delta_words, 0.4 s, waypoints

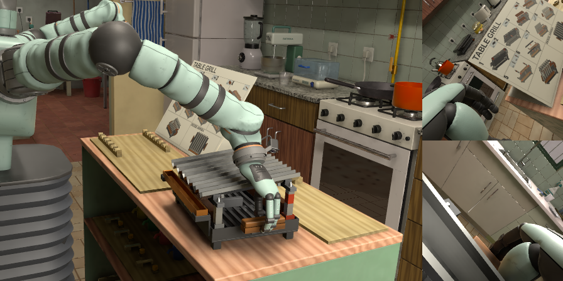R 118 402 874, -1 100 -1, 38 0 -92, 14, tips 12 26 104, 17 53 105, 3 53 105. L -257 223 1799, 1 100 -1, -100 0 -2, 40, tips 13 -13 104, 18 -65 105, 3 -66 105. Base. Camera 1340, 1 27 96, 100 -4 0

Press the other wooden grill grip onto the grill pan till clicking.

R down 10 tipaway 0 close 14t504527488i500482493m500489496 L right 1 tipaway 0 open 1t500500500i500500500m500500500 B500500500
